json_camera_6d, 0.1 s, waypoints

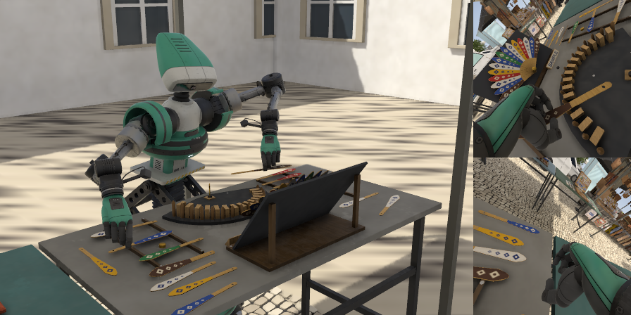R -301 239 1462, 1 96 27, 38 25 -89, 17, tips 17 24 107, 17 69 107, 6 43 74, -10 41 66, -22 39 60. L 114 50 2094, 2 96 27, 6 -27 96, 9, tips 18 -30 106, 18 -63 108, 6 -43 69, -10 -41 61, -21 -40 55. Base. Camera 757, -1 -96 -28
{"right": {"position": [-0.301, 0.239, 1.462], "rotation": [0.927, -0.113, 0.358, 0.376, 0.248, -0.893], "gripper": 0.017, "thumb": [0.017, 0.024, 0.107], "index": [0.017, 0.069, 0.107], "middle": [0.006, 0.043, 0.074], "ring": [-0.010, 0.041, 0.066], "little": [-0.022, 0.039, 0.060]}, "left": {"position": [0.114, 0.050, 2.094], "rotation": [-0.998, -0.001, 0.062, 0.060, -0.273, 0.960], "gripper": 0.009, "thumb": [0.018, -0.030, 0.106], "index": [0.018, -0.063, 0.108], "middle": [0.006, -0.043, 0.069], "ring": [-0.010, -0.041, 0.061], "little": [-0.021, -0.040, 0.055]}, "base": [0.000, 0.000, 0.000]}

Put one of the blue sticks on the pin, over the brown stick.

{"right": {"position": [-0.303, 0.242, 1.460], "rotation": [0.922, -0.115, 0.369, 0.386, 0.239, -0.891], "gripper": 0.018, "thumb": [0.017, 0.024, 0.107], "index": [0.017, 0.069, 0.107], "middle": [0.006, 0.043, 0.074], "ring": [-0.010, 0.041, 0.066], "little": [-0.021, 0.039, 0.060]}, "left": {"position": [0.111, 0.050, 2.092], "rotation": [-0.998, 0.003, 0.063, 0.060, -0.276, 0.959], "gripper": 0.006, "thumb": [0.018, -0.031, 0.105], "index": [0.019, -0.060, 0.107], "middle": [0.006, -0.043, 0.069], "ring": [-0.010, -0.041, 0.061], "little": [-0.021, -0.040, 0.055]}, "base": [-0.017, -0.044, 0.090]}
